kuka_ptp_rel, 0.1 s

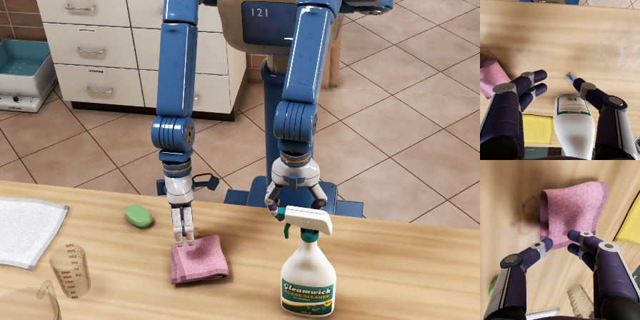R joints 126 -13 86 22 -22 -25, 659 -124 58, 29 8 -95, 91 30 30, 22, tips 0 -20 145, 12 19 147, -12 19 147. L joints 130 -16 75 12 -53 -85, 624 110 126, 0 0 -100, 0 100 0, 40, tips 0 30 145, 12 -28 147, -12 -28 147. Torso joints 777. Camera 1586 227 1113, -73 -17 -66, -19 98 -5

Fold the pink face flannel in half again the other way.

R: PTP_REL {A1 0.12, A2 0.16, A3 0.25, A4 0.56, A5 0.28, A6 -1.26}
R: GRIP(27.1)
L: PTP_REL {A1 0.10, A2 0.02, A3 0.17, A4 0.04, A5 0.08, A6 -0.07}
L: GRIP(40.1)
